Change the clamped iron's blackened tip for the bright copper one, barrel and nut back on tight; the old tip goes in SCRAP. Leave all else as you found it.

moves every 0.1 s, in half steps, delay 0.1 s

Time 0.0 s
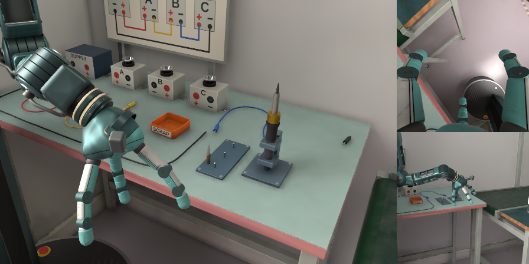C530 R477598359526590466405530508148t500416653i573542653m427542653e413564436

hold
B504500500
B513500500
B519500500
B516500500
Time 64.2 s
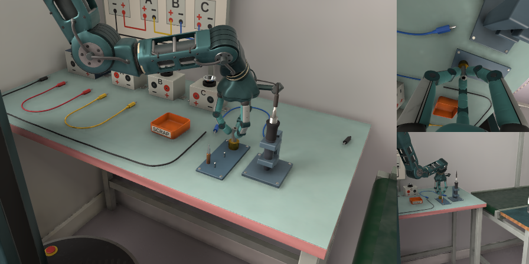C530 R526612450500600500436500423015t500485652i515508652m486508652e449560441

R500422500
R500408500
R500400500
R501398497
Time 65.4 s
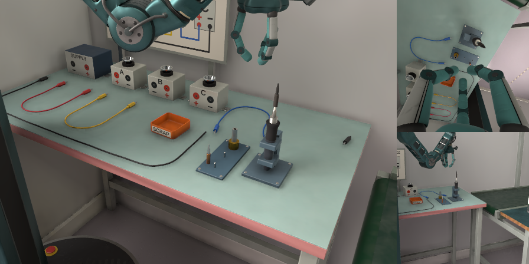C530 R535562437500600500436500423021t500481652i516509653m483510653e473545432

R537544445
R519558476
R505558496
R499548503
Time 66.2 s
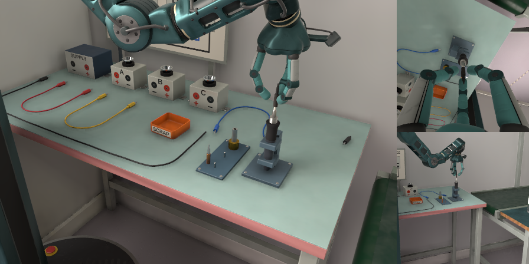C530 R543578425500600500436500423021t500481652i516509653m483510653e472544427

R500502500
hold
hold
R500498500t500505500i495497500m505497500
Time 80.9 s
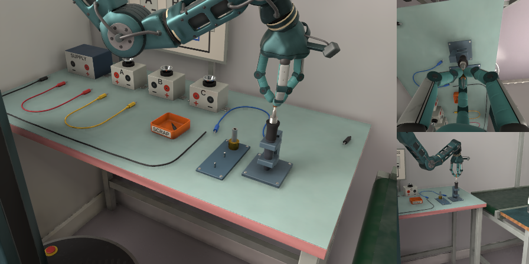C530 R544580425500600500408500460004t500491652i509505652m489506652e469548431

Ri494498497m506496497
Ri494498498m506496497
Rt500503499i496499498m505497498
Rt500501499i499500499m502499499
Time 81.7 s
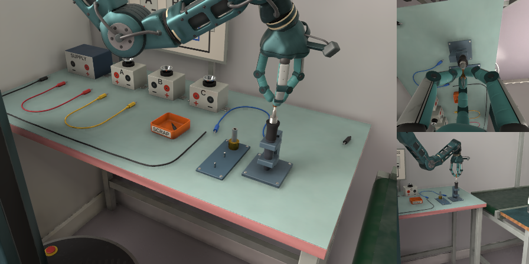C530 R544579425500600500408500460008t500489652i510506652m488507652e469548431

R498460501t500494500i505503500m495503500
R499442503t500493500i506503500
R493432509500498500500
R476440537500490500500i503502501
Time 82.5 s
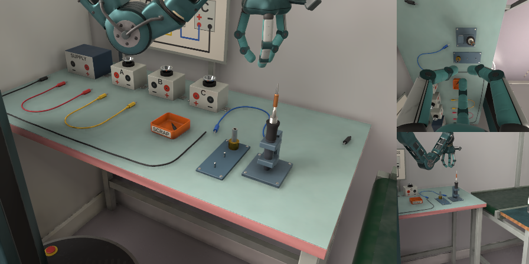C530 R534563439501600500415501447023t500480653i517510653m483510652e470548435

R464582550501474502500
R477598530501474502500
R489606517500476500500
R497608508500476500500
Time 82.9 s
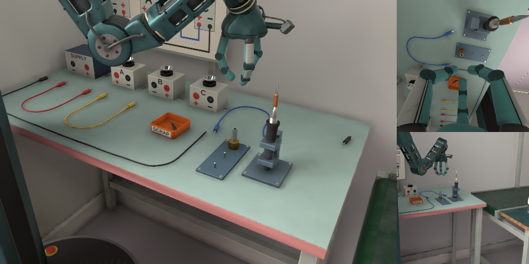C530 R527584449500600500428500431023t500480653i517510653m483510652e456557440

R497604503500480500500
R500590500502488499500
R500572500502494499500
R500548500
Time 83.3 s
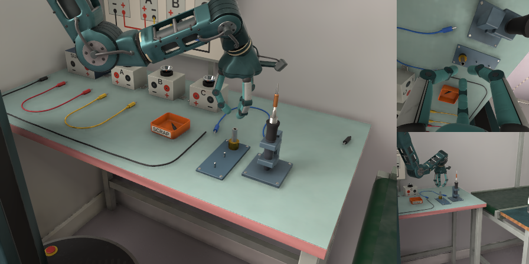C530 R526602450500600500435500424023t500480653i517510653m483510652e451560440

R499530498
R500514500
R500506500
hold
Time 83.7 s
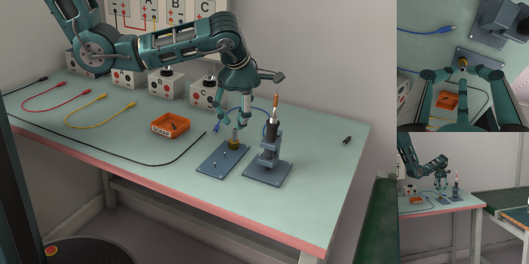C530 R526607450500600500436500423023t500480653i517510653m483510652e450560440

hold
hold
R501508502
R501518502
R500532500
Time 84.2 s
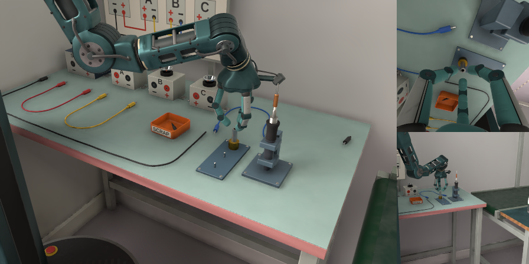C530 R526609450500600500436500423023t500480653i517510653m483510652e450560440

R500538500
R500534500497500499500
R500524500
R498514501500500500500
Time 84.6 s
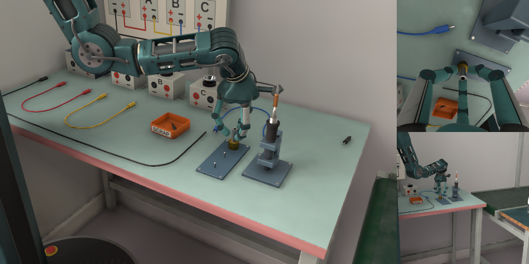C530 R526616450500600499436500423023t500480653i517510653m483510652e449561441

hold
R500500500
hold
Rt500504500i497498500m502499501
Rt500506500i495497500m504498501
Rt500506500m504498500
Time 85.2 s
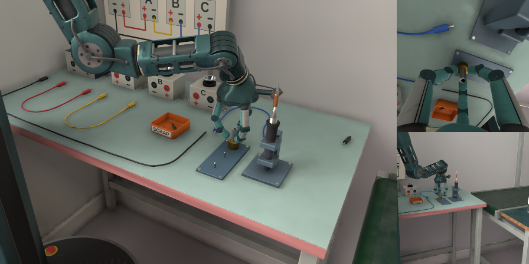C530 R526617450500600500436500423020t500482653i516509653m483510653e449561441

Rt500506500i495497500m505497500
Rt500506500i495497500m505497500
Rt500506500i495497500m505497500
Rt500503498i496498497m504498497
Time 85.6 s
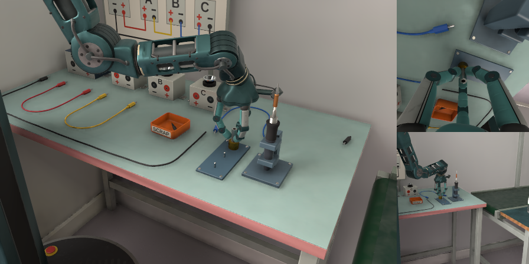C530 R526617450500600500436500423010t500488654i512507654m488507654e449561441

Rt500506496i491495494m508495494
Rt500509494i488493492m512493492
hold
R500498500m511494494
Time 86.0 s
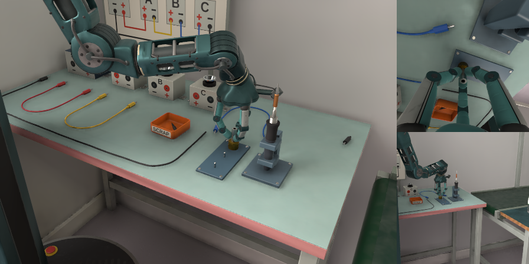C530 R526617450500600500436500423008t500488653i511506653m488507652e449561441

R500490500
R500482500
R500470500
R500458500500502500500
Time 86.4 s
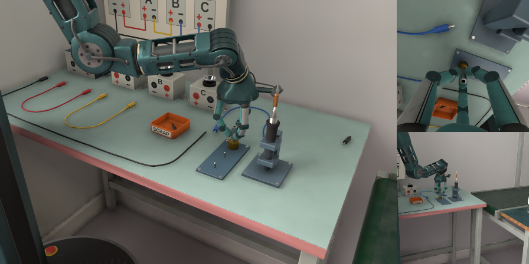C530 R526614450500600500436500423008t500489652i511506653m488507652e449561441

R500438500500508500500
R500420500500514500500
R500404500500520500500
R502394499500524500500
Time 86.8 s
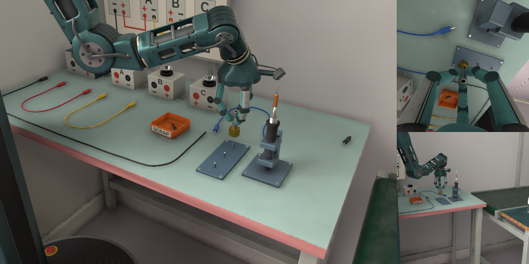C530 R526600450501600500430500428008t500489652i511506653m488507652e451560441

R502390499501520502500
R503388497501514502500
R507390491
R511392485
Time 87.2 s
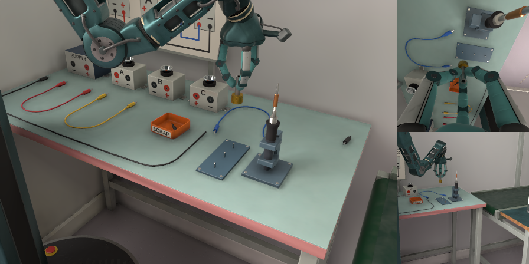C530 R527579449501600500422501438008t500489652i511506653m488507652e457557441

R520396473498496501500
R529406459498490501500
R543434439501484502500
R553466422501480502500
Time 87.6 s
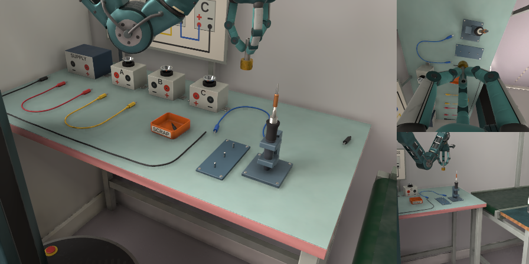C530 R532555442501600499425500434008t500489652i511506653m488507652e475544435

R555496419500480500500
R548514430500482500500
R530526456500488500500
R514532482499494498500
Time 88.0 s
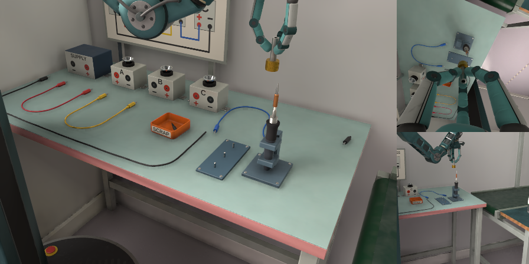C530 R542554427499600500433499425008t500489652i511506653m488507652e480537427

R503532497
R500524500
hold
R500504500
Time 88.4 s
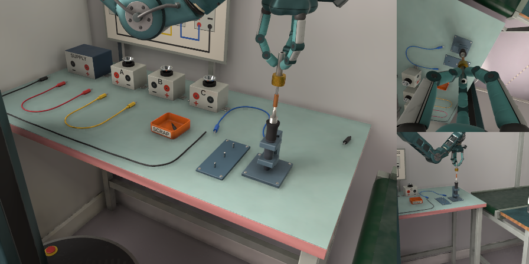C530 R544560425500600500436500424008t500489652i511506653m488507652e478538426

R500500500
hold
hold
R501506502
R502516499
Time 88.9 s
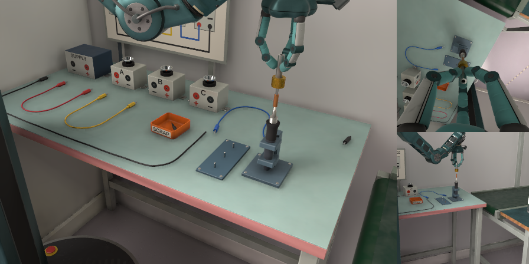C530 R544561425500600500435500424008t500489652i511506653m488507652e478538426

R502522499
R500524500
R500524500
R500526500
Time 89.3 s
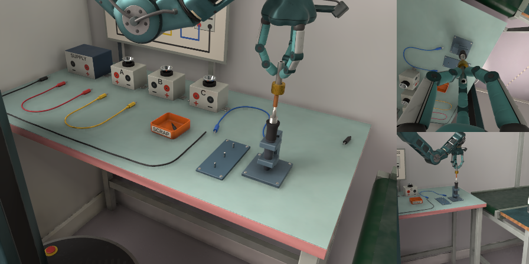C530 R544566425500600500435500424008t500489652i511506653m488507652e476540427

R500526500
R500524500
R498524501
R498526501
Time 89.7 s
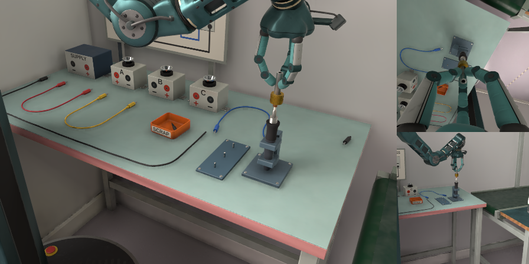C530 R544570425500600500435500424008t500489652i511506653m488507652e475542427

R500526500
R500524500
R500524500
R500526500
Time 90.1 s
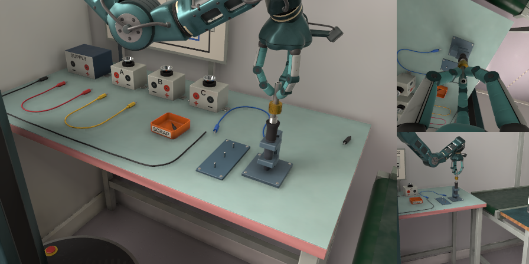C530 R544577425500600500435500424008t500489652i511506653m488507652e473544427

R500524500
R500518500
hold
hold
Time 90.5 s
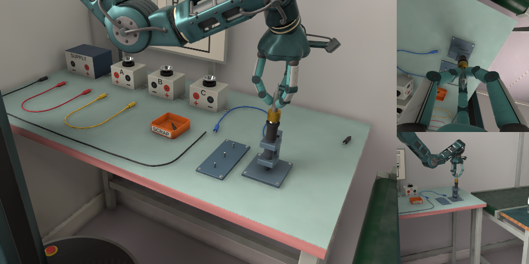C530 R544581425500600500435500424008t500489652i511506653m488507652e472545428

hold
R500502500502494499500t500506497i491495495m508496496
R498502501502486499500t500502499i497498499m503499499
R498504501500476500500t500499500i501500500m499500500
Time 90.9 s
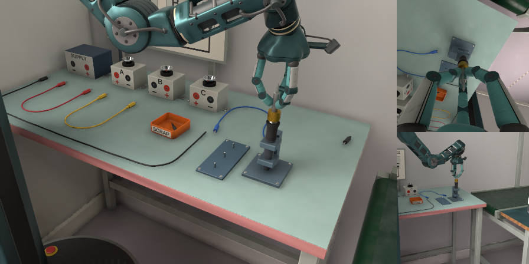C530 R544581425501600500438501422008t500488652i511506652m488507652e472544427

R500506500498466501500t500499500i501501500m499501500
R500512500501462502500t500498500i502501500m498501500
R499514498501462502500t500498500i502501500m498501500
R499516498500462500500t500494500i505503500m495503500
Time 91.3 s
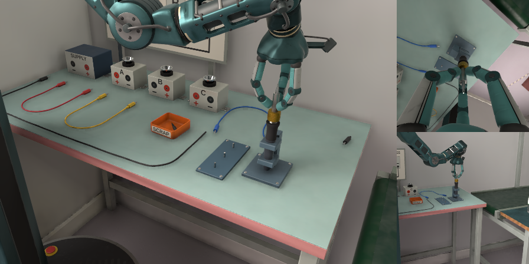C530 R544583425500600500459500409013t500486653i513507653m487508653e475541426

R500520500500462500500t500491500i508504500m492504500
R500522500500462500500t500492500m494503500
R500526500500458500500t500494500i506503500
R500516500500440500500t500498500i502501500
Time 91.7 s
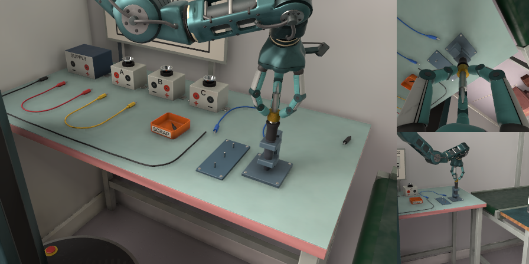C530 R543588425500600500487500401029t500477653i520511653m480511652e479537425

R501506502500428500500
R501500502500450500500
R501500502500480500500
hold
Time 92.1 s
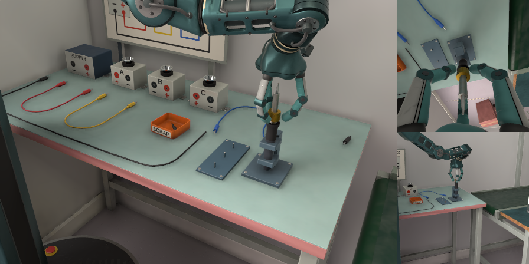C530 R544589425500600500525500403031t500476653i521512653m480512653e484531425

hold
R500500500500504500500t500503500i497498500m503498500
R502500499500508500500t500506500i495497500m505497500
R501500497500518500500
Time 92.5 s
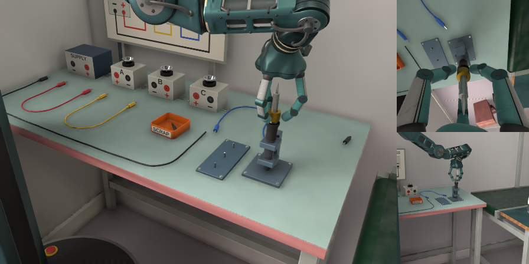C530 R543589425500600500525500403028t500478653i520511653m481511653e484531425

R500502500500532500500t500506500i495497500m501500500
R500502500500564500500t500502499i498499499m502499499
R500502500500596500500t500505498i494497497m507496497
R497504499500610500500t500506497i492496496m510494496
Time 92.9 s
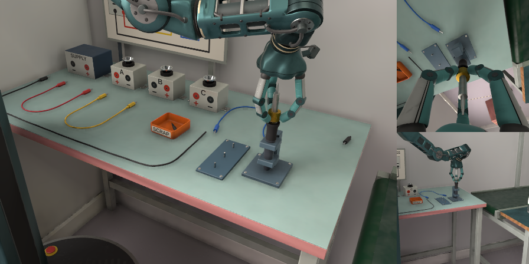C530 R544589425500600500499500400023t500481653i517510653m482511653e480536425

R497502499499612498500m509495496
R498502501499612498500
R498502501500612500500
R498502501500610500500
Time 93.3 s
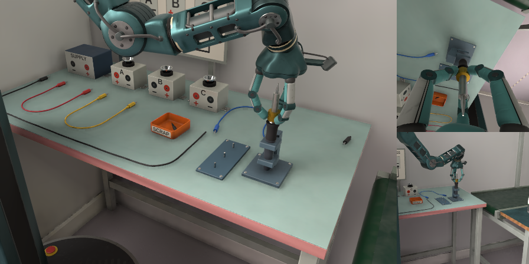C530 R544589425500600500426500433022t500481653i517510653m483510653e469548429

R500502500499604498500
R500502500499566498500
hold
Rt500505498i494496497m506496497
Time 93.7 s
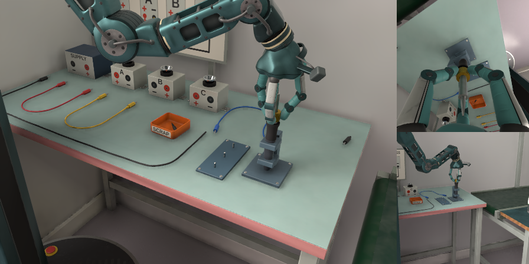C530 R544589425501600500400501495022t500481653i517510653m483510653e464552434

Rt500504498i495497498m505497498
Rt500503498i496498498m504498498
R499500503500498500500t500501499i499499499m502499499
R499500503500494500500t500499500i501500500m499500500
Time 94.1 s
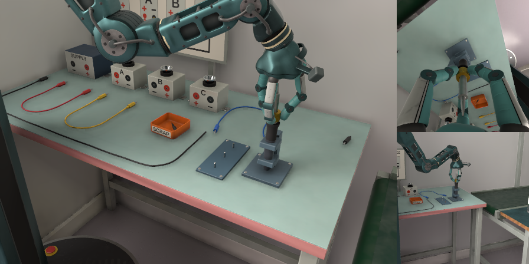C530 R544589425501600500400501496022t500481652i517510653m483510653e464552435

R500500500500482500500
R500500500500466500500t500498500i501501500m498501500
R500500500499434503500t500498500i502501500m498501500
R500500500499406503500t500497500i503502500m497501500
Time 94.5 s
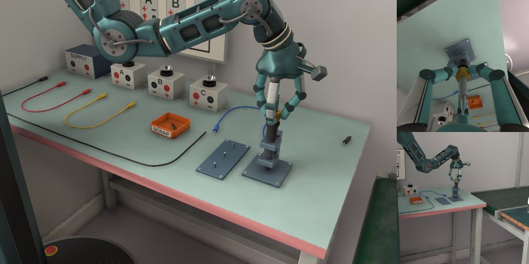C530 R543590425500600500403500477026t500479653i519511653m482511653e465551432

R501500497500392500500i502501500
R501500497502388499500
R502498499502388499500
R502496499502388499500
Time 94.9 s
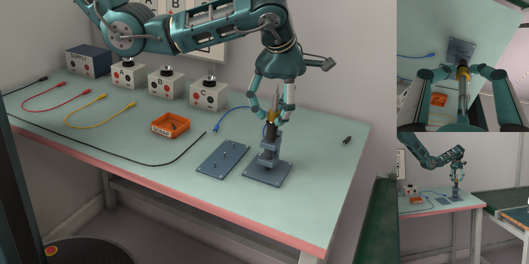C530 R543590425500600500449499414031t500476653i521512653m480512653e473543427

R502498499500390500500
R500498500500396500500i499500500
R501498502500434500500
hold
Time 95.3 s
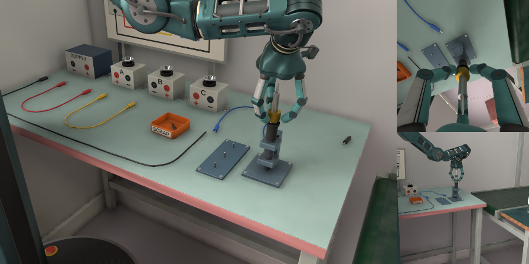C530 R543589425500600500517500401031t500476653i521512653m479512653e483533425

hold
R498500501500500500500
R500500500
hold
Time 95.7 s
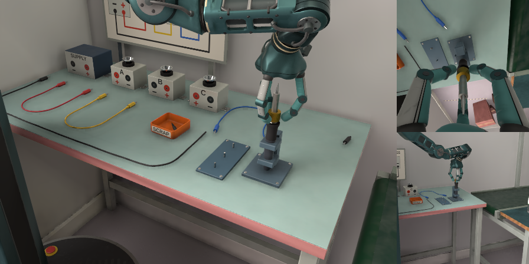C530 R543589425500600500527500404030t500476653i520512653m479512653e484530425

hold
hold
hold
R500500500500504500500t500505500i495497500m505497500
R500500500500508500500
